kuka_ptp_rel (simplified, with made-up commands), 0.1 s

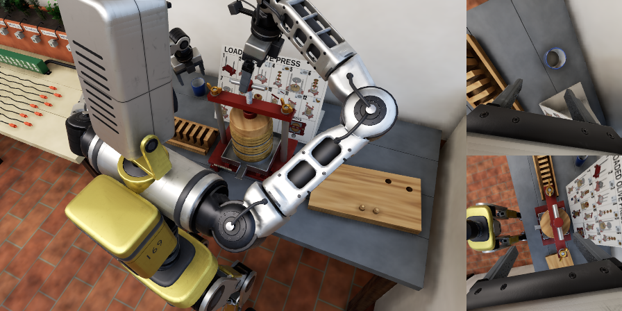R joints 119 26 -82 89 -55 96 -29, 391 -35 475, -5 26 -96, 99 17 -1, 110. L joints 67 48 -66 70 64 -83 -100, 565 383 157, 18 11 -98, 86 -49 10, 84. Torso joints 443. Base. Camera -130 -393 999, 44 39 -81, 56 -82 -9

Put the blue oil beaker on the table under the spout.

R: PTP_REL {A1 -0.03, A2 0.02, A3 -0.01, A4 -0.03, A5 -0.01, A6 0.01, A7 -0.06}
R: GRIP(110.0)
L: PTP_REL {A1 -0.16, A2 -1.55, A3 -1.10, A4 -3.15, A5 -2.26, A6 2.98, A7 -3.78}
